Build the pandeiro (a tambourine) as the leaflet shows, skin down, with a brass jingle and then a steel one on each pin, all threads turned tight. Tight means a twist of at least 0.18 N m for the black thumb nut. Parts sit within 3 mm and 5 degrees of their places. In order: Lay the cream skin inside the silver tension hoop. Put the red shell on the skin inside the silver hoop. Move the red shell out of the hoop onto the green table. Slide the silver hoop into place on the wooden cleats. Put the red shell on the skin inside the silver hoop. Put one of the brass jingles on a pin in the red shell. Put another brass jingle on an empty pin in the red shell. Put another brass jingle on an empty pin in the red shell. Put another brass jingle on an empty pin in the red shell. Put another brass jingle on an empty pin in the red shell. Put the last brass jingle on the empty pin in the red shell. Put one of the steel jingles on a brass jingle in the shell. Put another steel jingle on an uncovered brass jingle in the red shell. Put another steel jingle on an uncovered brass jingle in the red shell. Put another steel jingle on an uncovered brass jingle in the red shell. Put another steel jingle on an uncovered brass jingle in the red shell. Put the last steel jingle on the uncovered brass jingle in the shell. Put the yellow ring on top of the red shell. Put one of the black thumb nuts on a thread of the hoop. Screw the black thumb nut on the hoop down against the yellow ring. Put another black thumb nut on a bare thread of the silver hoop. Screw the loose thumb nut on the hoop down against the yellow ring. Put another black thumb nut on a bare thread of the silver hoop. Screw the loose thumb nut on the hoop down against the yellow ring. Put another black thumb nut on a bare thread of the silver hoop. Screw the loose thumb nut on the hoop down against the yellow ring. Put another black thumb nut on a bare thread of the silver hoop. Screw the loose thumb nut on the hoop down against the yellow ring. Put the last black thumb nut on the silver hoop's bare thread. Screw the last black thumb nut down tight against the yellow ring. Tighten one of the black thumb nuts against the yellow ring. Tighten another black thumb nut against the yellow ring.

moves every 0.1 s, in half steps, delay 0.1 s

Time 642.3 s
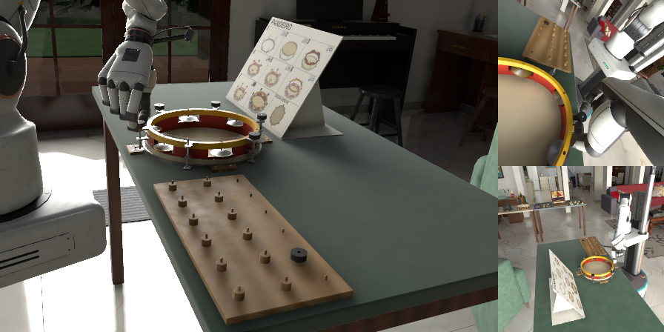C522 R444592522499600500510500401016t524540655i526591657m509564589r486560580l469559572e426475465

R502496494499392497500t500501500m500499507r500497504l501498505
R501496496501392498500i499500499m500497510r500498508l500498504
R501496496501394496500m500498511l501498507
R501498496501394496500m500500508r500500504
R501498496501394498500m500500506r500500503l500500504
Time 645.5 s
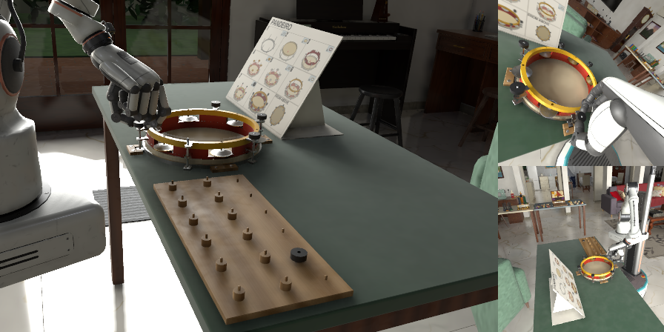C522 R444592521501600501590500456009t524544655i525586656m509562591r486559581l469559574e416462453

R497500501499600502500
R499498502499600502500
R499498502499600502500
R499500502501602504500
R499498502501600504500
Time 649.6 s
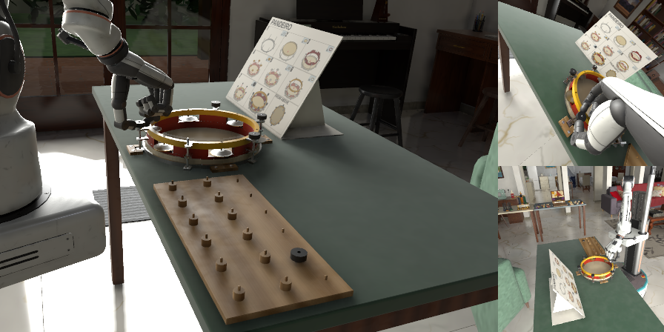C522 R445592522500600500564500577010t524543655i525587658m509561605r486557593l470556585e421448427

Rt501511495i502491494m500500496r500500496l501500496
Rt501513495i502489493m500500495
R501498498500530500500t500507497i501493496m500500495r500500496l501501496
R501496498500572500500t500506498i501494497m500500495r500500496l501501496
R499496497500594500500t501507497i501494497m500500496r500500496
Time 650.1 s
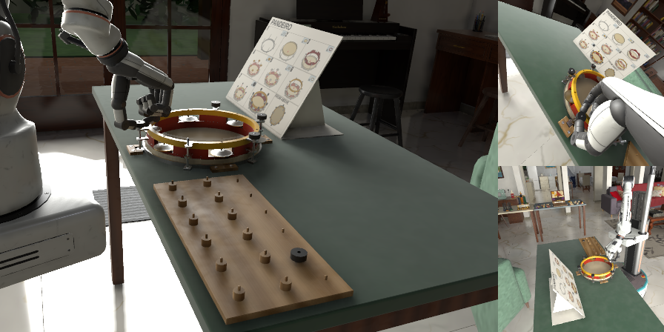C522 R445592522500600500576500565007t524545654i525585656m509561599r486557589l470556580e419449431

R497498497500600500500t502510496i501492496m500500496r500501496l500501497
R497498497500602500500t503512495i502491495m500500496r499501496l500501497
R496496499498602499500t503514495i502489495m500500496r499501496l500501497
R496496499497602501500t503515494i503487494m500501496r499501496l500501497
R498498499497600501500t503516493i503486493m500501497l500501497
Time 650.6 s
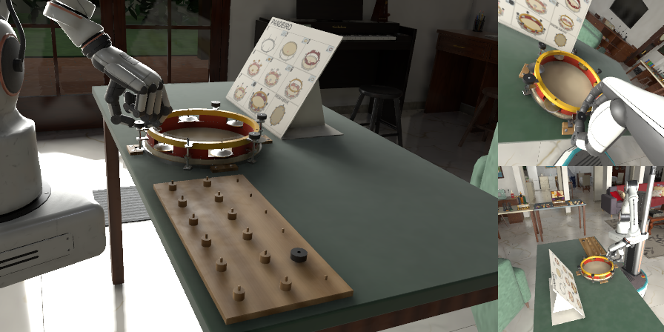C522 R445592521501600501597499476007t524545654i525585656m509562592r486558583l470558575e415459449

R497498501497600501500m500502498r500502498l500501498
R497498501499600502500t503518493i502484493m500502498
R499498502499602502500i502484492r500502499
R499496502499600502500
R499498502501600503500
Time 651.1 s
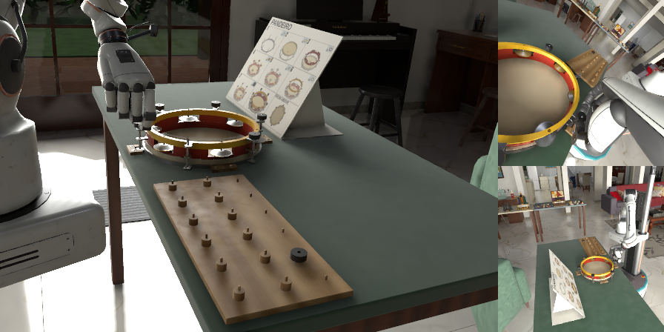C522 R444592521502600499536499407007t523546654i526585656m509564589r486560580l469559573e423474464

R499498502501600503500
R502498501501600503500
R502498501503600503500
R502496501503570503500
R502496501501528503500
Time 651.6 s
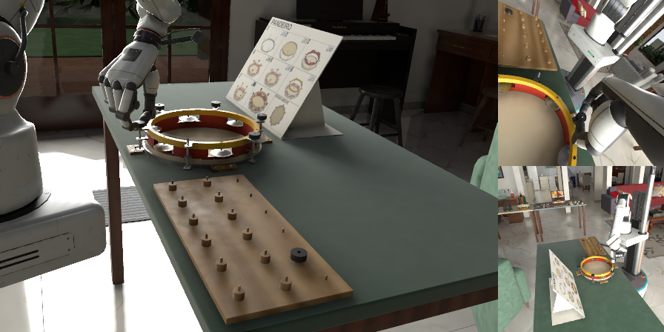C522 R444592522502600499447500415007t523546654i526585656m509564589r486560580l469559573e435477466

R500496500501506503500
Rt505518492r499501499
Rt504516493i502485493
R501496498502498501500t502507497i501493497r500501500
R501498498502494501500t499500500i501500500r501500500
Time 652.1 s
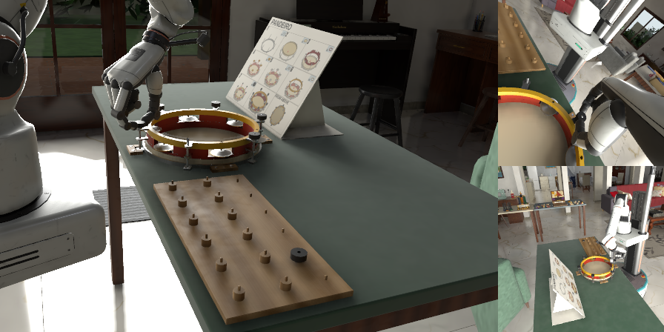C522 R444592522500600499442499419007t524546654i525585656m509564589r485561579l469559573e436477465

R501498498502490501500t499499500i500501500
R501498498500488500500t500498500i500501500r500499500
R501498496500478500500t500498500i500501500
R499498496500464500500t500496500i500503499
R499498496501442498500i500503499
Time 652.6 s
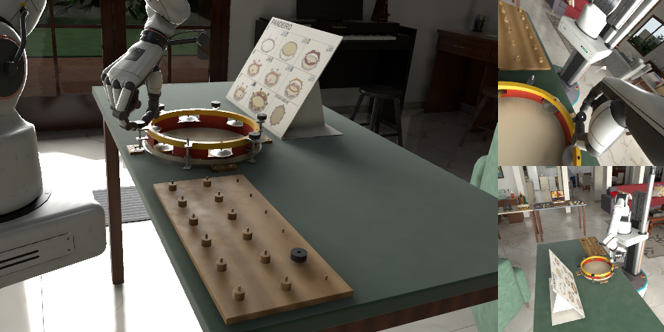C522 R444592522500600500455500411012t523543654i526588657m509564589r486560580l469559573e433477466

R499498496501418498500
R499498496499408497500t500501500i499502500m500499504r500499502l500499502
R499498496499404497500t501501500m500499508l500500504
R501498496499404497500m500499508r500498508l500499506
R501498496499402497500m500500509l502496506
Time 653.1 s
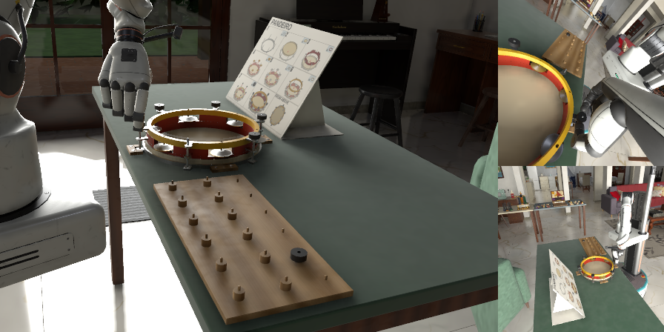C522 R444592522499600500534500406015t523541654i525592656m509563595r486559582l469559575e421471462

R501498496501404498500m500499508l501497507
R501496496501404498500m500499507r500500503l501498504
R501496496501402498500r500500503
R501496496501404498500l501500502
R501498496503404499500m500500501r499500503
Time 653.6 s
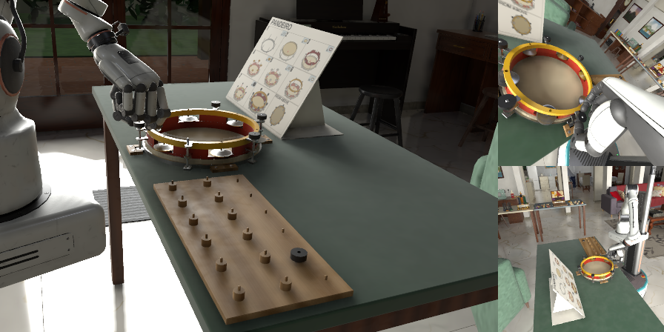C522 R445592521499600499596500471014t524541654i525592656m509562605r486557590l470555583e416458447

R503498497503404499500r499500503
R499498496503434499500l500500501
R497498497503474499500
R499498497r500500501
R501498498
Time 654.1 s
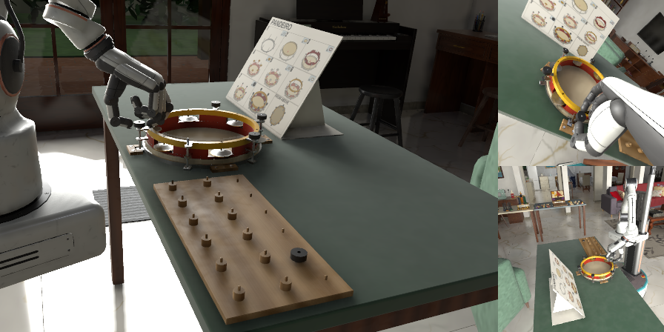C522 R445592521500600499596500529014t524541654i525592656m509562605r486557593l470555585e417452436

Rt501501500i500499500
Rt500505500i500495500
hold
Rt500504500i500495500
Rt500497500i500495500
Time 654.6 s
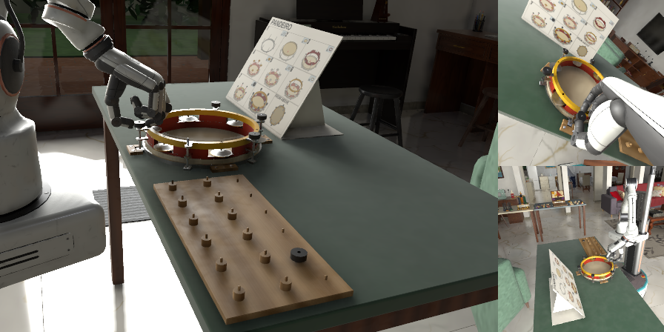C522 R445592521501600500596500528009t524545655i525588657m509562605r486557594l470555585e417452436

Rt501502498i501496498m500500499r500500499l501500499
Rt501509496i502490495m500500496r500500496l501501496
Rt502516493i503485491m500499495
Rt502516493i503485492m500500495r500500496l501501496
R500496500500532500500t502517494i503484493m500500495r500500496l501501496
R500496500500578500500i503484493m500500496r500501496
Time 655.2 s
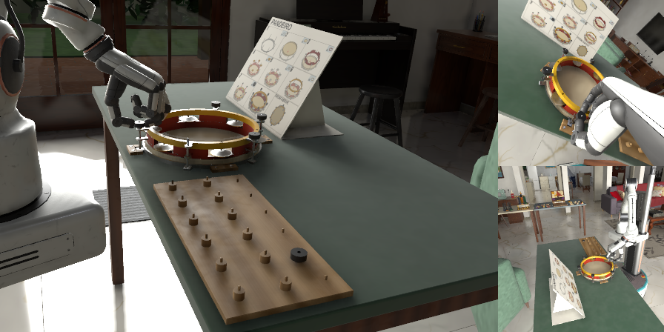C522 R445592521500600500597500525006t525546653i526585655m509561600r486557589l470557580e416453438

R498496499500602500500m500500496r500501496l500501497
R498498499499610502500m500500496r500501496l500501497
R498498499499610502500
R498498499499610502500t505517492m500500496r500501496l500501497
R498498499499608502500
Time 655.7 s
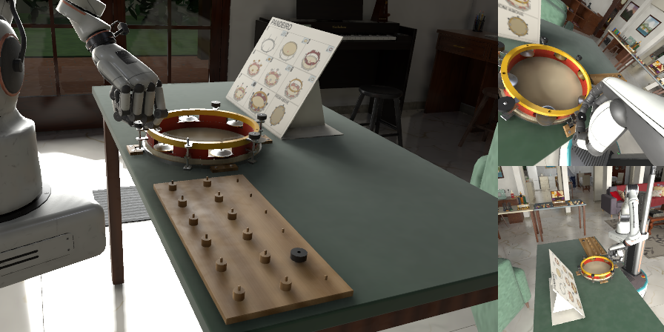C522 R444592521501600501576499435006t521546654i526585656m509562593r486558583l469558575e418466458

R498498499499610504500m500501497l500501497
R498498499499610504500m500502498r499502498
R497498501499610502500
R499498502501610503500
R499498502501610503500
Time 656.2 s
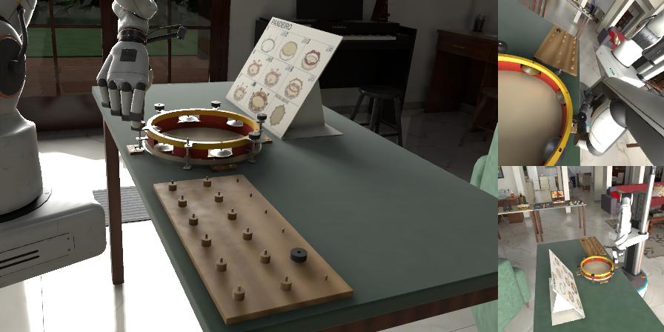C522 R444592522502600499483499402006t519547654i526585656m509563589r486560580l469559572e431477466

R499496502501576504500t511516493i502485493r500501499
R500496500503532505500
hold
R499498497498496499500
R501498498499496497500
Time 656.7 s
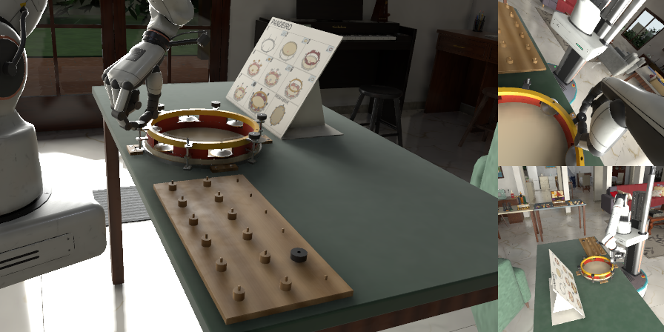C522 R444592522500600499443499418007t518546654i526585656m509564589r486561579l469559572e436477466

Rt512518492
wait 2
Rt507510496i500492496
Rt501501500i500499500
Rt500499500i500501500
Rt501498500
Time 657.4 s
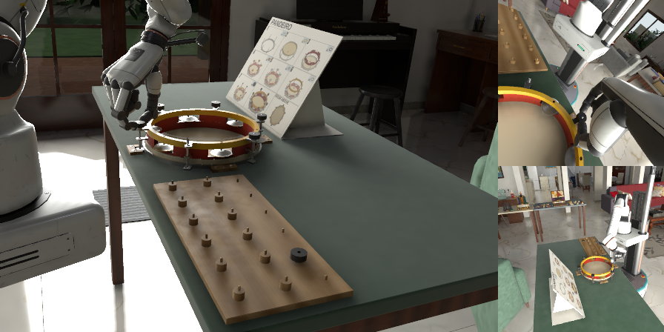C522 R444592522501600498444499417009t517545654i526586656m509564589r486561579l469559572e435477466

R501498498t501498500i500501500
Rt501497500i500502500
Rt502492502i499508500m500499505r500499502l500499502
Rt504493500i498509499m500499508r500497509l501497508
Rt504497500i498506500m500500508r500499507l501498505
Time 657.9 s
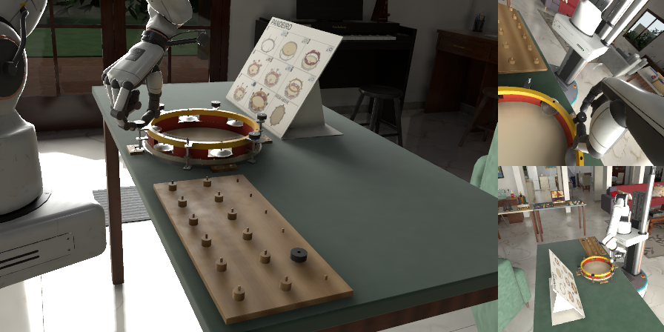C522 R444592522501600498444499417019t520537655i525594656m509562594r486559582l469558575e435477466

Rt504501499i499501500m500500509r500499504l502497505
Rm500499508r500500503l501498504
R499496497t502501500l501498504
R501488496r500500503
R502474492m500500501r500500503l500500502
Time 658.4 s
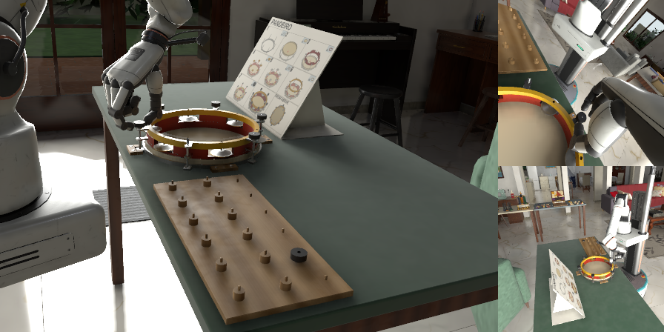C522 R444591522501600498444499417019t524538654i524595656m509561605r486558589l470554582e435477465

R512460483r500500503l500501502
R526452464500496500500
R543456442500490500500r500499502l501501502
R558474420499486502500
R569490406497482501500
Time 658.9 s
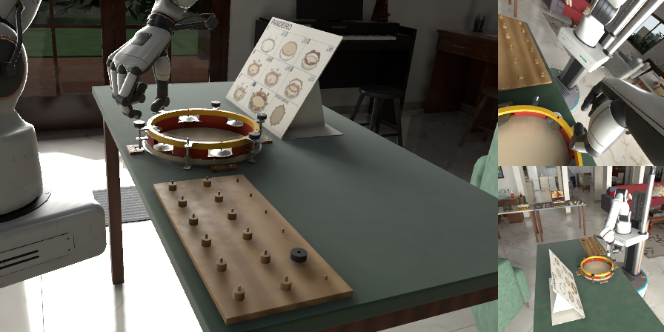C522 R453581510501600500449500414018t524539654i524595656m509562605r486557593l470556585e437466455

R570498402498478499500
R571498401498476499500
R573498399496474499500
R576500398497472497500
R573500399497472497500
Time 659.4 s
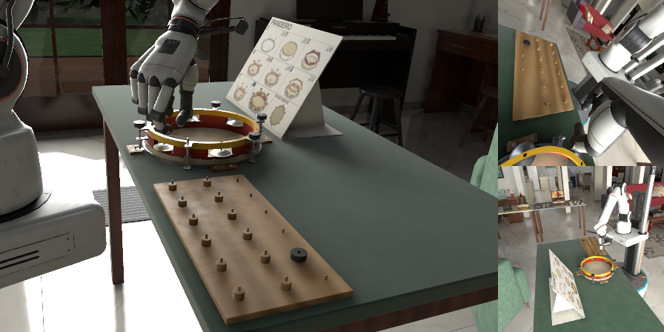C522 R473581483500600500471500404018t524539654i524595656m509562605r486557593l470556585e440457440

R573498401496472499500
R575498400496470499500
R573500399499470497500
R573500401499470497500
R573498399497470497500
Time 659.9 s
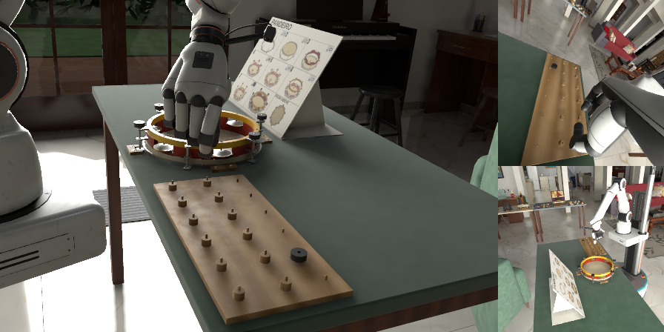C522 R493581456499600501498501400018t524539654i524595656m509562605r486557593l470556585e440450425

R573498401497472497500
R573498401497474497500
R573500401497474497500
R572500403497476497500
R573500401497478497500
